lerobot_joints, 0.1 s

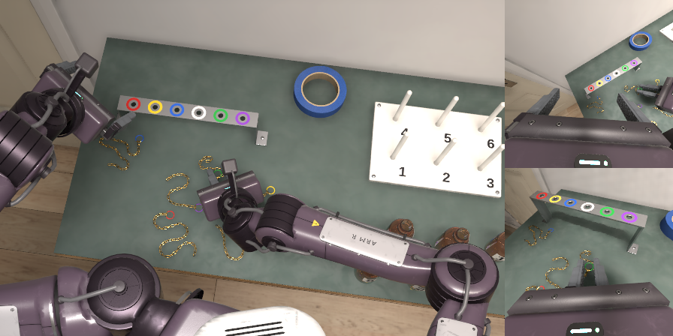R joints 76 -8 -103 93 -34 -45 -66, 375 292 59, 44 61 -66, 81 -59 -1, 17. L joints 84 133 -49 139 -73 14 -87, 321 472 308, 62 14 -77, -13 -95 -28, 110. Torso joints 659. Camera 52 23 1241, 29 17 -94, 53 -85 1
{"right_j1.pos": 76.0, "right_j2.pos": -8.2, "right_j3.pos": -103.2, "right_j4.pos": 93.0, "right_j5.pos": -34.2, "right_j6.pos": -44.5, "right_j7.pos": -66.0, "right_grip.pos": 15, "left_j1.pos": 84.3, "left_j2.pos": 132.8, "left_j3.pos": -49.0, "left_j4.pos": 138.6, "left_j5.pos": -73.4, "left_j6.pos": 14.3, "left_j7.pos": -87.0, "left_grip.pos": 100, "t1.pos": 659.2}

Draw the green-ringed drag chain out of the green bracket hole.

{"right_j1.pos": 75.2, "right_j2.pos": -6.5, "right_j3.pos": -107.8, "right_j4.pos": 94.7, "right_j5.pos": -29.3, "right_j6.pos": -44.8, "right_j7.pos": -67.7, "right_grip.pos": 13, "left_j1.pos": 84.3, "left_j2.pos": 132.8, "left_j3.pos": -49.0, "left_j4.pos": 138.6, "left_j5.pos": -73.4, "left_j6.pos": 14.3, "left_j7.pos": -87.0, "left_grip.pos": 100, "t1.pos": 659.3}
